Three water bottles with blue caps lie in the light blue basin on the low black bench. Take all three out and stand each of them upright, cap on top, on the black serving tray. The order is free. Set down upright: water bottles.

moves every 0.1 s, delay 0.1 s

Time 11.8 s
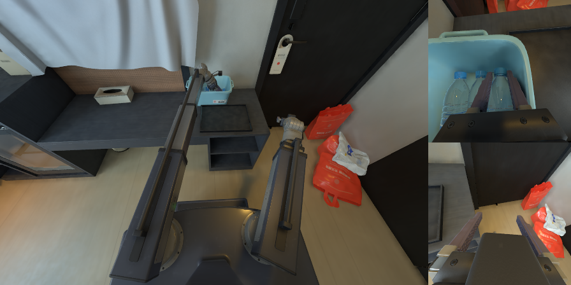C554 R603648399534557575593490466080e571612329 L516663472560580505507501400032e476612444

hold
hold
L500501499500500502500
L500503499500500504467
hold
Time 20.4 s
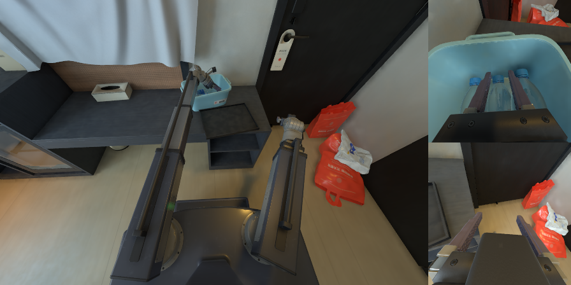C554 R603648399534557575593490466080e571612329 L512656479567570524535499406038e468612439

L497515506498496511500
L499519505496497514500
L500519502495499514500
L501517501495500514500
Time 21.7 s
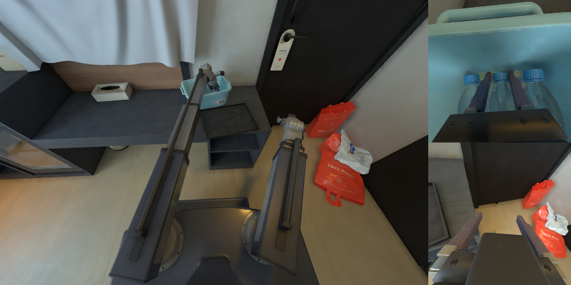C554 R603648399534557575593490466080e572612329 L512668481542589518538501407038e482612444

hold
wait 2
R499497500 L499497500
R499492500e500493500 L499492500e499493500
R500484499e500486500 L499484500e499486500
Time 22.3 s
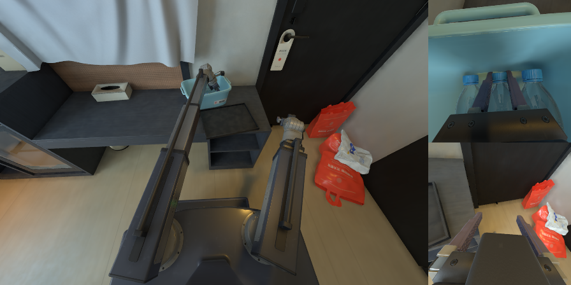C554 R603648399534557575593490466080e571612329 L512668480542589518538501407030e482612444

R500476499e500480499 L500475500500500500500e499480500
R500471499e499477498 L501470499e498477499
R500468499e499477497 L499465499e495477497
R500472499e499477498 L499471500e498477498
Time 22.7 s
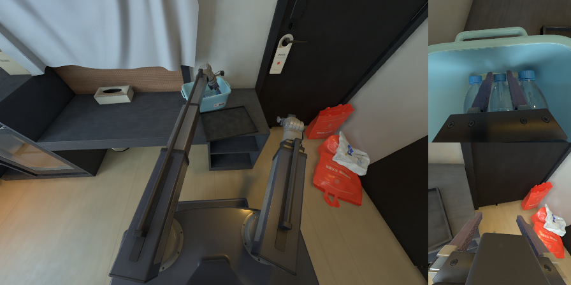C554 R603648399534557575593490466080e571612329 L512668481543588519538501408031e481612444

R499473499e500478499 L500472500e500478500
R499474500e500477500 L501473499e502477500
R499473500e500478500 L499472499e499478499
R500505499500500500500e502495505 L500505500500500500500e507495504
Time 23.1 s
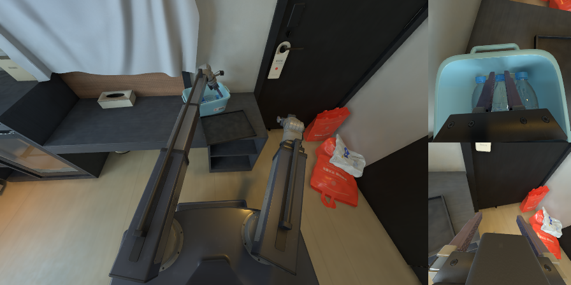C554 R603648399534556576593490465080e571612329 L512668481544588519538501408016e481612444

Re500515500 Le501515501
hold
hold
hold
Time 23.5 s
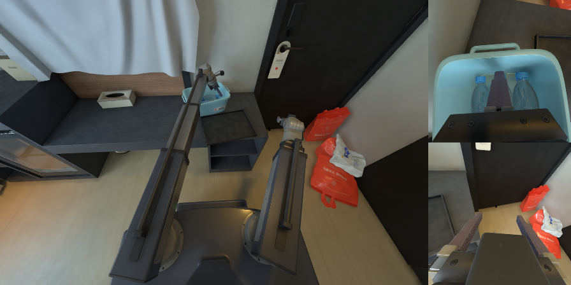C554 R603648399534556576593490465080e571612328 L512668481544588519538501408000e481612444

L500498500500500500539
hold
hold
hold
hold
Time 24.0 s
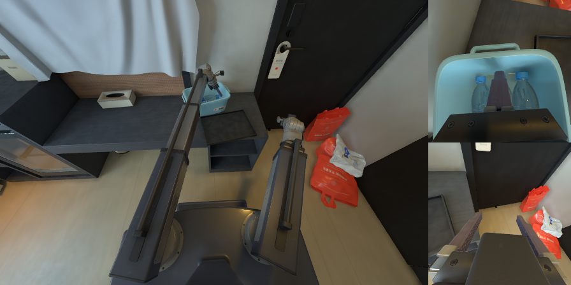C554 R603648399534556576593490465080e571612329 L512668481544588519538501408000e481612444

hold
hold
hold
hold
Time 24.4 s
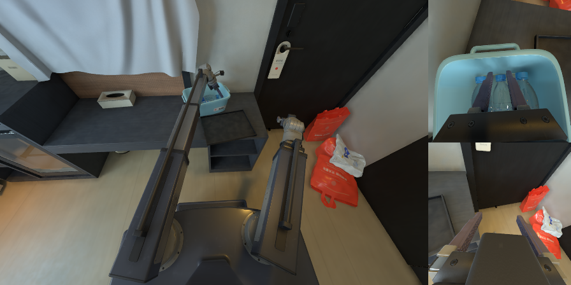C554 R603648399534556576593490465080e571612329 L512668481544588519538501408034e481612444

hold
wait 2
R499501500 L499500499
R499506500e500508500 L499506499e499508499
R500514500e500516500 L500515500e500516500
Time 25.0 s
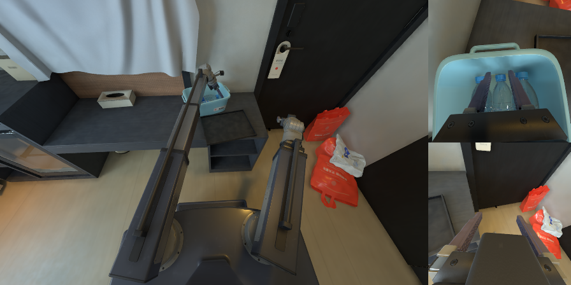C554 R603648399534556576593490465080e571612329 L512668481544588519538501408039e481612444

R500522500e501521501 L500523500e502521501
R500527500e501523502 L500527500e502523501
R500527499e501523502 L500527499e502523501
R500524499e500523500 L500524499e500523500
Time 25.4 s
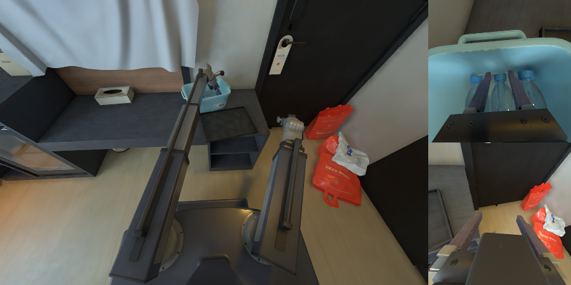C554 R603648399534557575593490466080e571611329 L512668481543588518538501408039e481611444

R499517499e499522498 L500518499e497522498
R499508500e499513498 L499510500e497513499
hold
hold
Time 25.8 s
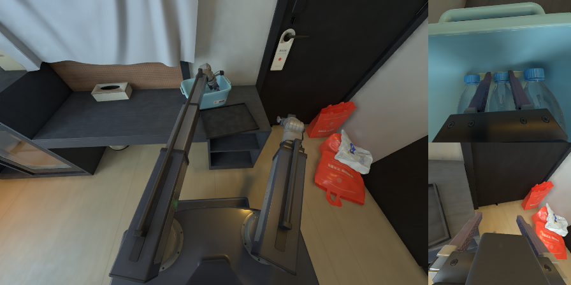C554 R603647399534556576593490465080e571612329 L512668481543588518538500408038e481612445

hold
R500499499
hold
L500498499
L500499498500498500462
hold
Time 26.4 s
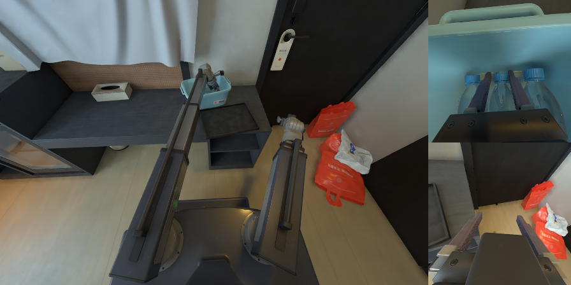C554 R603648399534556576593490465080e571612329 L512668481544588519538501408038e481612444

hold
hold
hold
hold
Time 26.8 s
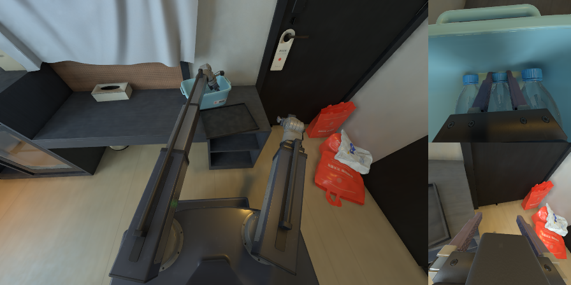C554 R603648399534556576593490465080e571612329 L512668480543588519539500408030e481612444

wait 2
R500497500 L499497501
R500492500e500494500 L499492501e499494500
R499487500e500489500 L499487500e499489500
R499486499e500488500 L499486499e500488499
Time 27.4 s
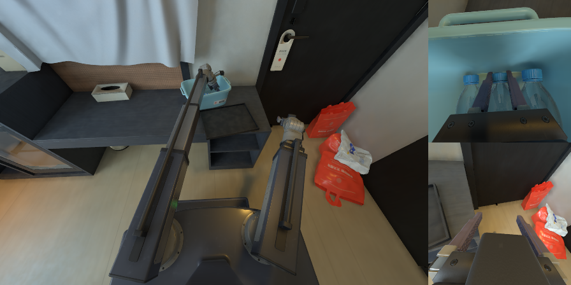C554 R603648399534556576593490465080e571613328 L512668481543588519540500408030e481613443

L499492499
hold
hold
hold
R500498499
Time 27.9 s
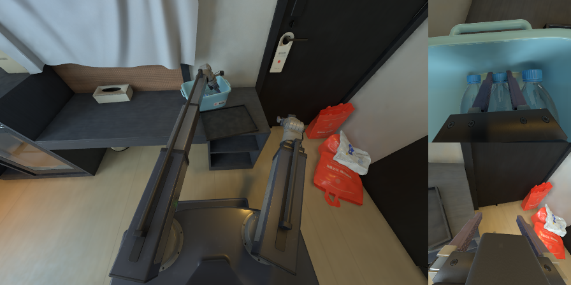C554 R603648399534556576593490465080e571612328 L512668481543588520540501408030e481612443

R500493499e500495500 L499493499e500495500
R500486499e500488500 L499486499e500488500
R499478499e500481500 L499477499e499481500
R499472499e499478499 L499470499e497478499
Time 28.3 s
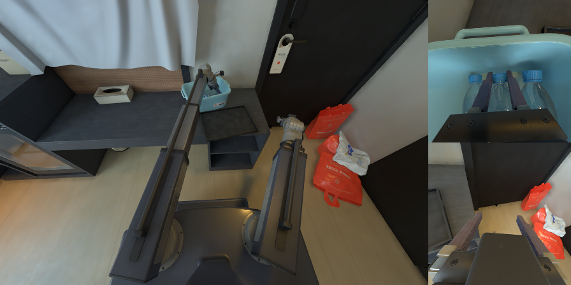C554 R603648399534556576593490465080e571613328 L512668481543588520540501408030e481613443

R500469500e499476498 L500467499e496476498
R500470500e499477499 L500469498e498477498
R500471499e499477499 L500469499e499477499
R499473499e500477499 L500471499e500477500
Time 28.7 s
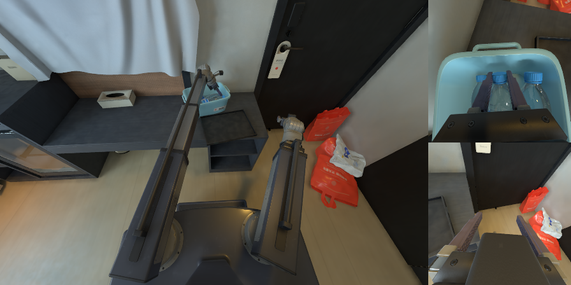C554 R603647399534554576593490465080e571614328 L512667481545587520540501408030e480614443

R500472499e500477499 L500470499e500477500
R500473499e500477500 L500471499e501477500
R500477499e501477501 L500475499e503477501
R499484499e501483502 L500482499e504483502
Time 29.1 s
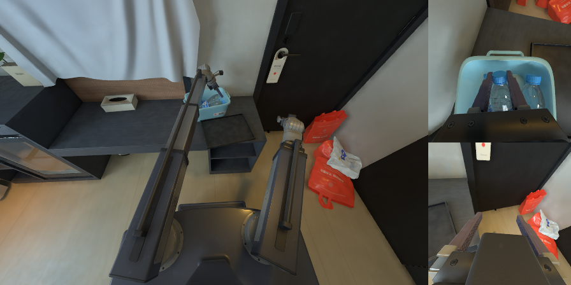C554 R603647399534555576593490465080e571614328 L512667481545587520540500408030e480614443

Re500492501 L500491499e504492501
Le502500501
R500500500
hold
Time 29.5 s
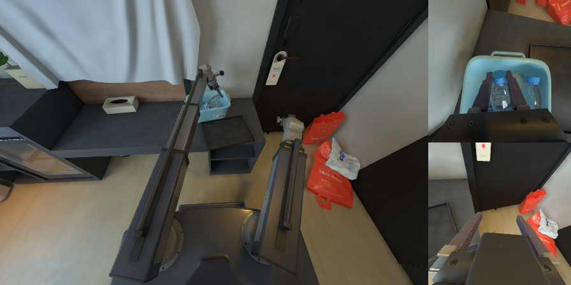C554 R603648399534556576593490466080e571612329 L512668481543588519540501408030e481612443

hold
L492494501502498497500
L485489503503495493500
L477484504505492490500
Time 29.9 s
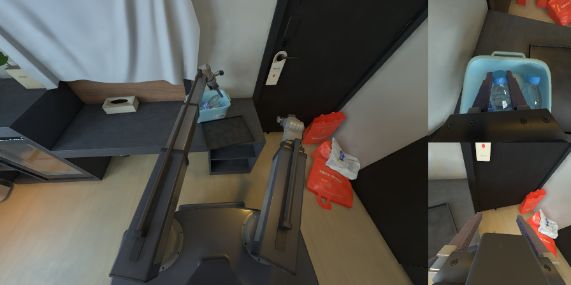C554 R603648399534556576593490465080e571612329 L510667481545587521541501409030e480612443

L474481505507490488500
L471478503508489488500
L470476500509488488500
L469478496509488490500
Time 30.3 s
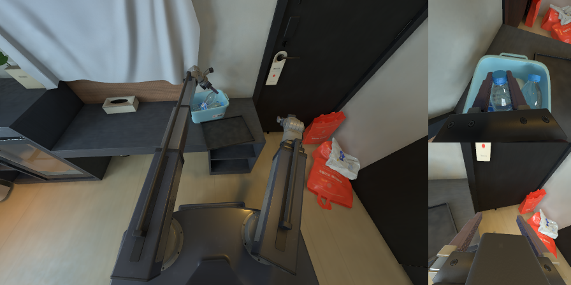C554 R603648399534556576593490466080e571612329 L501660483556575535554499416030e466612437

L468479494508487492500
L468481492508487493500
L468482490507487494500
L467487487506487497500
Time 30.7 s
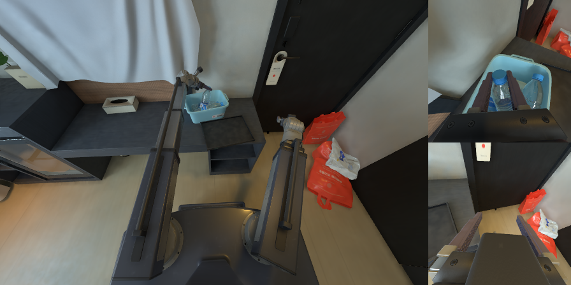C554 R603648399534556576593490465080e571612329 L489652481557563553569499427030e454612424

L467492487504487500500
L470495488502489501500
L476496490502491501500
L484497493
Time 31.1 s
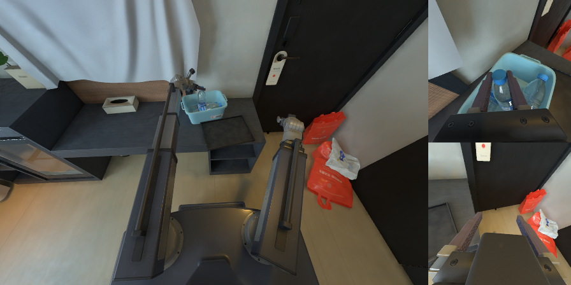C554 R603648399534556576593490465080e571612329 L477650476549559564580498440031e448612412

L494498496501498502500
L498498499
hold
hold
R500495499 L499494498
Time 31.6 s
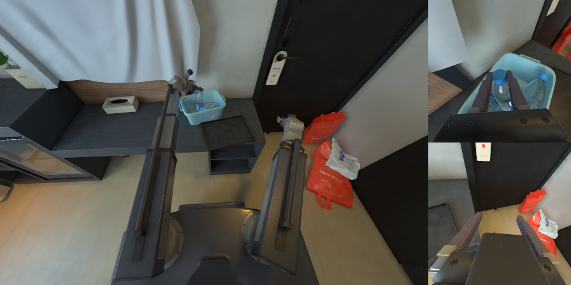C554 R603648399534556575593490465080e571612329 L474650475547559566582499443031e446612409

R500489499e500491499 L499487498e501491497
R500482499e500484499 L499480499e501484497
R500476499e499479499 L500473499e500479497
R500470499e499477498 L500468499e499477496
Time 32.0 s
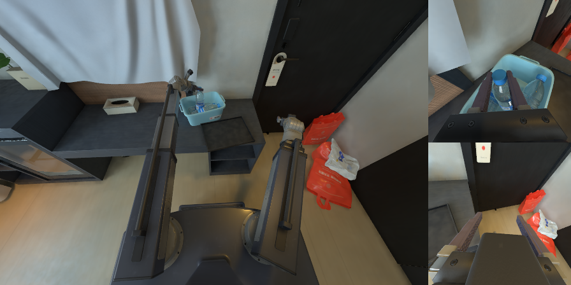C554 R603648399534556575593490466080e571612328 L474650475546559566582499443031e447612409

R500467498e498477496 L500465498e498477495
R499471498e499477498 L499469498e499477497
R500472499e499477499 L499471499e499477498
R500472500e500477500 L500472500498500501500e499477499
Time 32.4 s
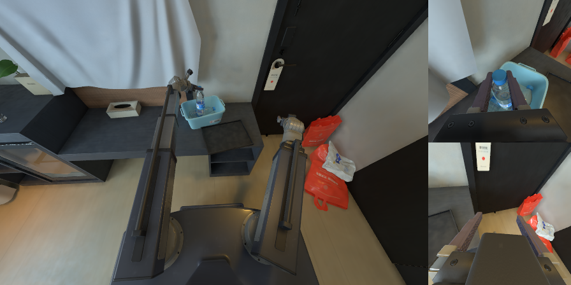C554 R603647399534554577593490465080e571612328 L474648475547557568582501443030e446612408

R500473500e500477500 L500473499e500477499
R500473499e500477500 L500472498e500477499
R500474499e500477500 L500473499e500477499
R500473499e500477500 L500472499e500477499
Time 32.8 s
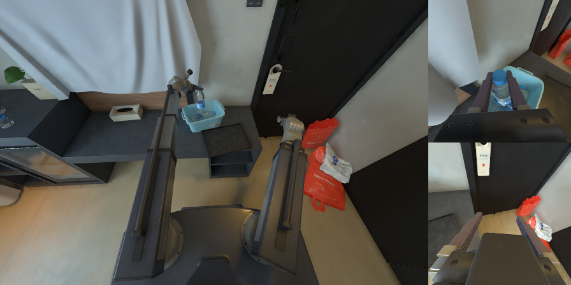C554 R603647399534554577593490465080e571612328 L474649475547557567582500443030e446612408

R499474499e500477500 L500473499e500477500
R499478499e500477502 L500477499e501477501
R500485499e501483502 L499484499e501483501
R500493500 L499492499
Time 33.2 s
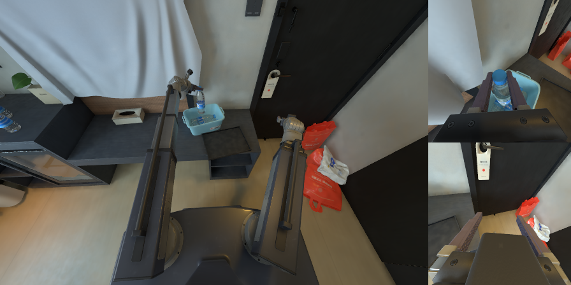C554 R603647399534555576593490465080e571612328 L474649475546558567582500443030e447612408

hold
hold
hold
R500498499
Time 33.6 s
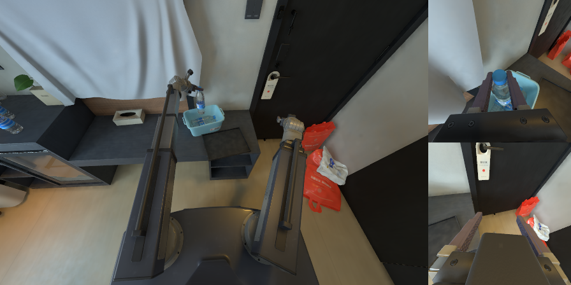C554 R603648399534556576593490465080e571612329 L474649475546559567582500443030e447612409

L501498498
L510497493
L521497487
L531497481
L538497478
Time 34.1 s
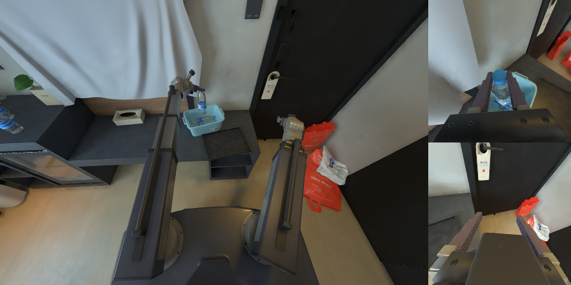C554 R603648399534556576593490465080e571612328 L478649473546558567582500443030e450612406

L545496475500500499500
L548496473
L549497472
L548497472501500500500
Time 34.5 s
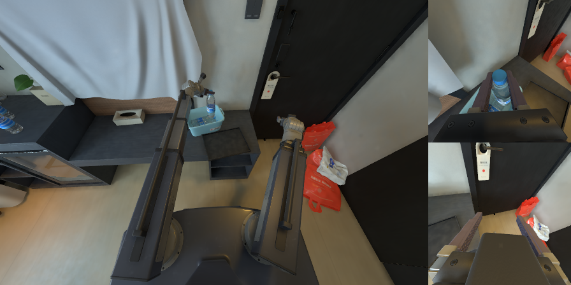C554 R603648399534556576593490465080e571612328 L496649463546558567582500443030e465612396

L549496472
L548497472
L548497472500501499500
L548498473
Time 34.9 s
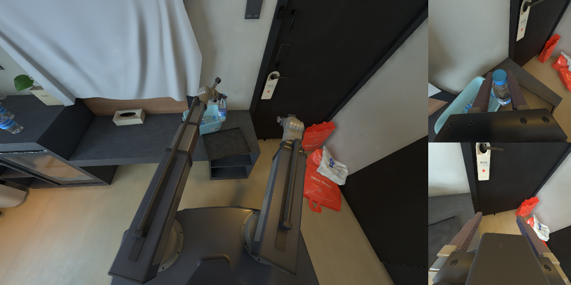C554 R603648399534556576593490465080e571612329 L517648452546557568582501443030e483612385

L544498475
L539498477
L532498481
L524498486
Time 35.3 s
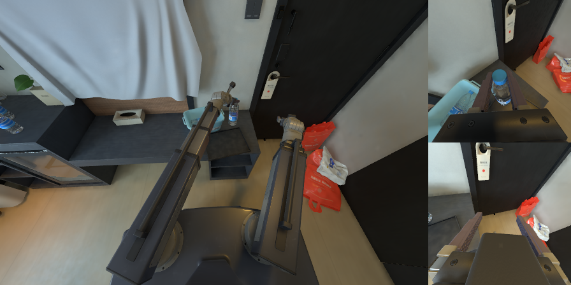C554 R603648399534556576593490465080e571612329 L536648442547557567582500443030e498612376

L513498492
hold
hold
hold
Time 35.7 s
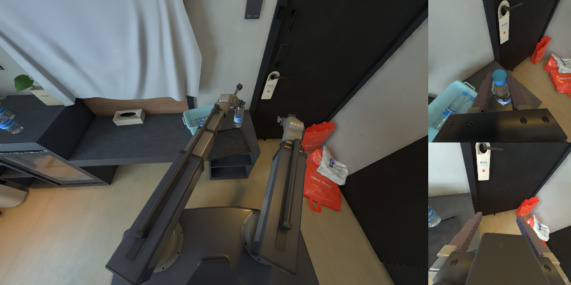C554 R603648399534556576593490465080e571612329 L542648438547557567582500443030e503612373

hold
R499500499 L499500499
R499505499e500506500 L499504499e500506499
R499511499e500513500 L499511499e500513499
R500518500e500519501 L499517499e501519499
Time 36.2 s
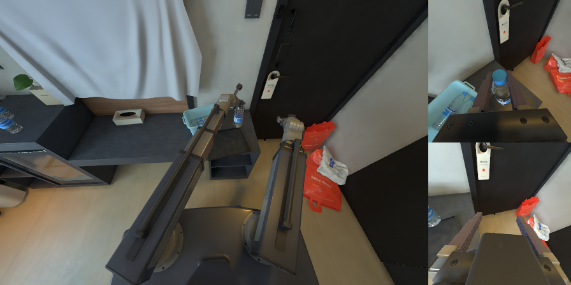C554 R603648399534556576593490465080e571612329 L542648438547557567582500443030e503612373

R500524500e501522502 L499523499e501522500
R500529500e501523503 L499528499e502523502
R499527499e501523502 L499527500e502523502
R499524499e500523500 L499524500e501523500
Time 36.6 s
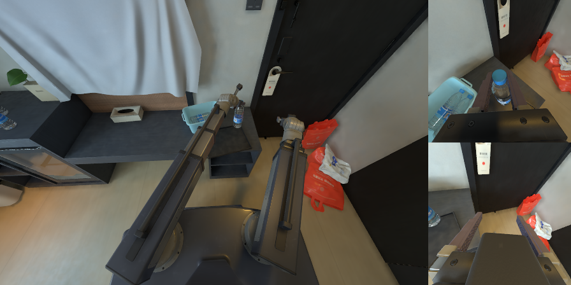C554 R603649399534557575593490466080e571611329 L542649438546559566582500443030e503611373

R499524499e500523500 L499524499e501523500
R499523500e500523501 L499523499e501523499
R500524500e500523501 L500524499e501523499
R500524499e500523500 L500523499e501523499
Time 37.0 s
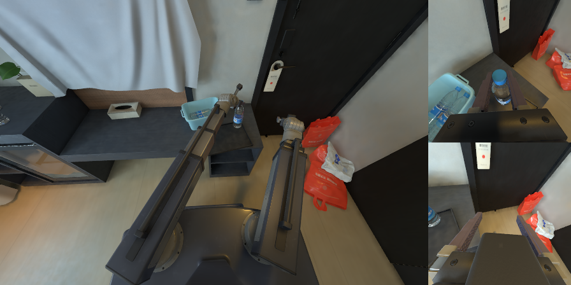C554 R603648399534557575593490466080e571611329 L542649438546558566582500443030e503611373

R500525499e500523501 L499525499e501523500
R499525499e500523500 L499524499e500523500
R499524500e500523501 L499524499e500523500
R499522500e499523499 L499521499e500523499
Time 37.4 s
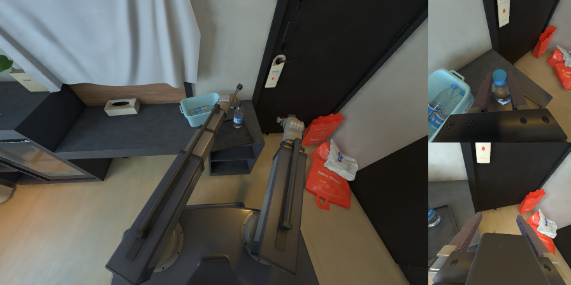C554 R603649399534557575593490466080e571611329 L542649438546559566582500443030e504611373

R499517499e499522498 L499516499e499522497
R499509499e499514498 L499509500501499499500e500514499
hold
R500500501
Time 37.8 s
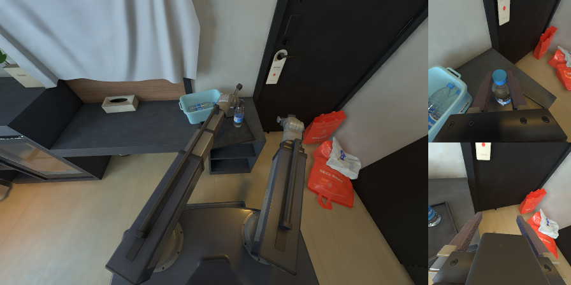C554 R603647399534556576593490465080e571612329 L542647438547556568582500443030e503612373

hold
hold
L500503500499500501530
hold
hold
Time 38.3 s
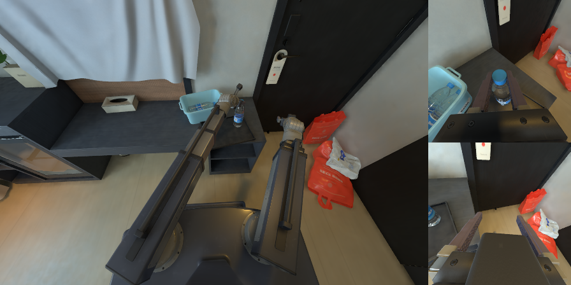C554 R603647399534556576593490465080e571612329 L543648438547556568582500443030e504612373

hold
hold
L499499500
L499498499
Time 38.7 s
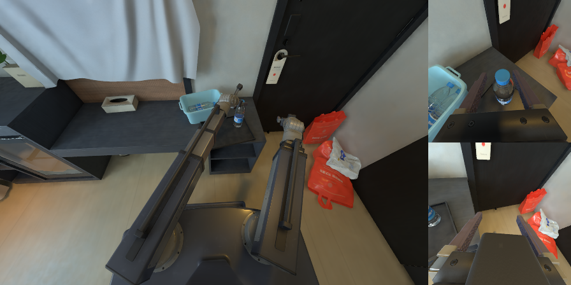C554 R603648399534556576593490465080e571612329 L542648438546557568582500443060e504612373

L495493495503500498500
L490485491506501495500
L481477490510503493500
L472474493511505492500
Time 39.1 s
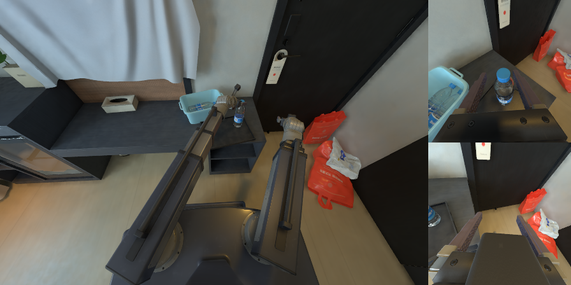C554 R603648399534556576593490465080e571612329 L540645436550551570582500442060e501612370

L463483506507509495500
L459496522501512499484
L461508535497514503500
L465516540494513506500
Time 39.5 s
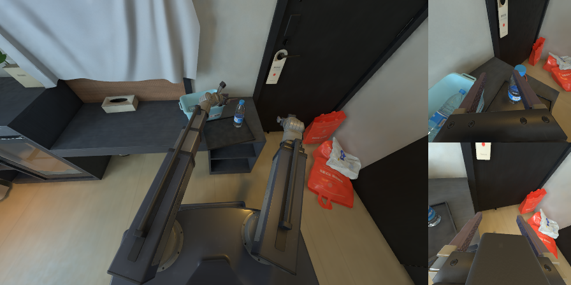C554 R603648399534556576593490466080e571612329 L524640441561544566573500432058e483612372

L469521542492512508500
L470524543491511510500
L472523542492510510500
L475521538493509510500
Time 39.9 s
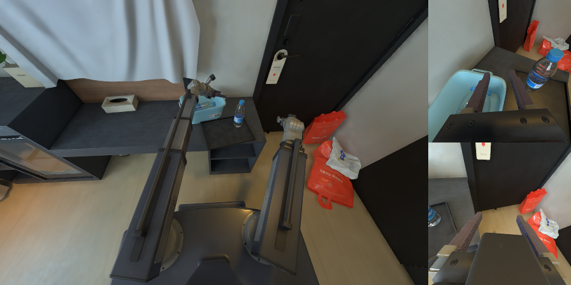C554 R603648399534556576593490466080e571612329 L511649458565558549560500420044e469612399

L479518531494508509500
L484513524495505507500
L490507514497503504500
hold
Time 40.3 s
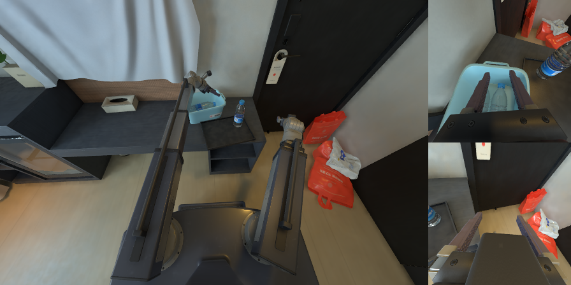C554 R603648399534556576593490466080e571612329 L504656471562569537552499415044e464612421

L499500500
hold
hold
R500502500e500504500 L500502500e500504499
R500509499e500511500 L500509500e500511499
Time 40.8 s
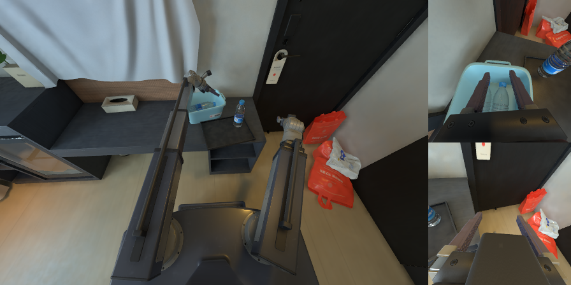C554 R603648399534556576593490465080e571612329 L503656471562570536552499414044e463612423

R500517499e500518500 L500517500e501518499
R499524500e500522501 L500524499e502522500
R499529500e501523503 L500529499e503523501
R500528500e501523502 L499528500e502523501
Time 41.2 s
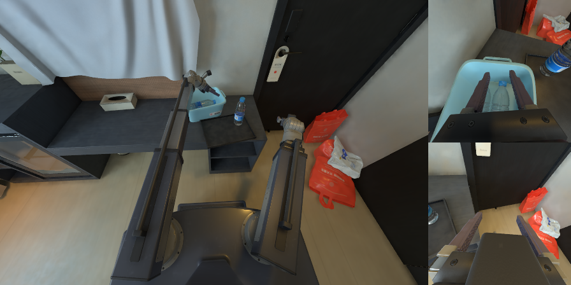C554 R603648399534556575593490465080e571612329 L503656471562570536552499414044e463612423

R500525500e501523501 L499526500e501523501
R500523499e500522500 L500524500e500522499
R499524499e500523500 L500525499e501523499
R500524500e500523501 L500525499e501523500
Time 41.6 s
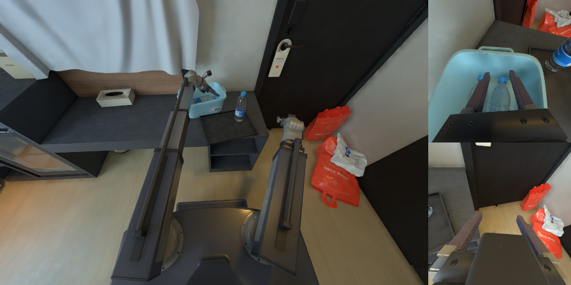C554 R603648399534557575593490466080e571612329 L503657471561571536552499414044e464612424

R500523500e500523500 L500523500e500523499
R500519500e499523498 L500519500e498523498
R499512499e499516498 L499512500e498516498
hold
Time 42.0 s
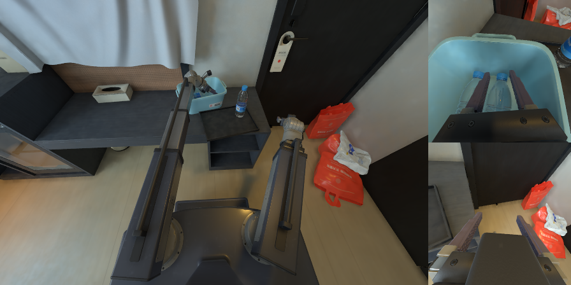C554 R603648399534556575593490466080e571612329 L503656471562570536552499414044e463612424

R500498500
hold
hold
hold
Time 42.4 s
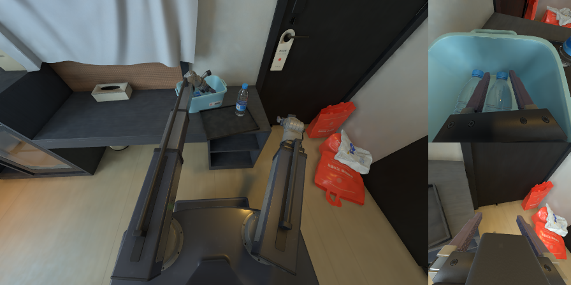C554 R603647399534556576593490465080e571612329 L503656471562569537552499414044e463612423

L500500498500505501500
L500502497500510502500
L499503497500512503500
L500504497499512503500
